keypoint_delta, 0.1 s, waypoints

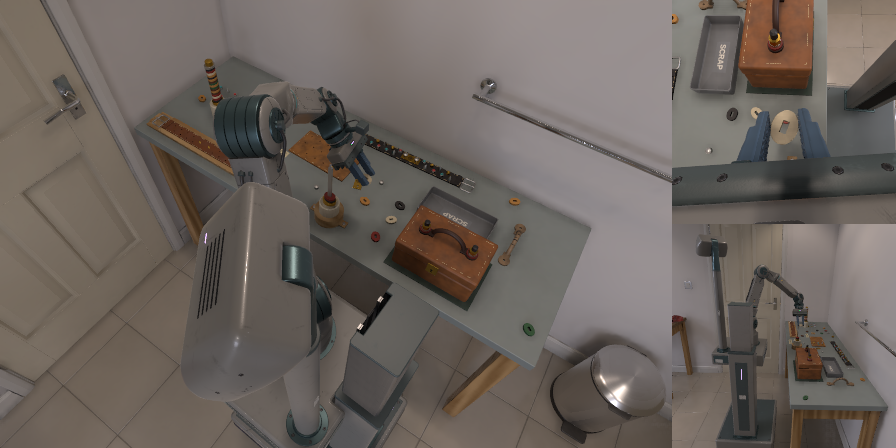R 108 861 744, 56 78 -28, -45 0 -89, 28. Base. Camera 1118, 3 82 57, 100 -3 0

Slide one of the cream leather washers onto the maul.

R473496509498501507514500521 B500500500
